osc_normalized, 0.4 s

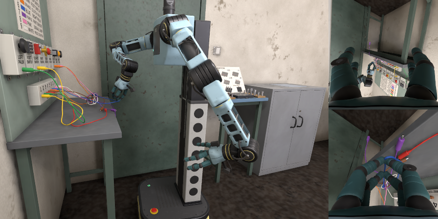R 338 -98 893, 38 -32 -87, 65 76 0, 0, tips 19 -3 132, 19 7 132, -19 6 132, -19 -4 132. L 3 365 724, 64 -67 -39, 68 72 -12, 112, tips 19 66 131, 19 -66 131, -19 -66 131, -19 66 131. Base. Camera 290 1053 1101, -20 -95 -24, -98 20 2

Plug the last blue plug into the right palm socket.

[0.022, -0.238, -0.003, -0.006, -0.007, 0.121, 1.00, 0.000, 0.000, 0.000, 0.000, 0.000, 0.000, 0.000, 0.000, 0.000, 0.000, 0.000, 0.000, 0.000, 0.000, 0.000, 0.000, 0.000, 0.000, -1.00, 0.000, 0.000, 0.000, 0.000, 0.000, 0.000, 0.000, 0.000, 0.000, 0.000, 0.000, 0.000, 0.000, 0.000, 0.000]
